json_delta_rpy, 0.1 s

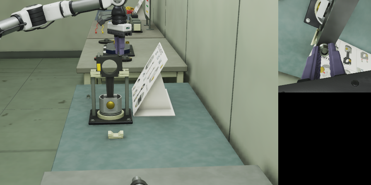R 810 251 303, 0 0 -100, -60 80 0, 15. Base. Camera 778 -1414 641, 7 95 -30, 100 -7 0

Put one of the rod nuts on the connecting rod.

{"arm": {"rotation": {"roll": 0.1, "pitch": -0.1, "yaw": -1.9}, "grip": 0.00}}
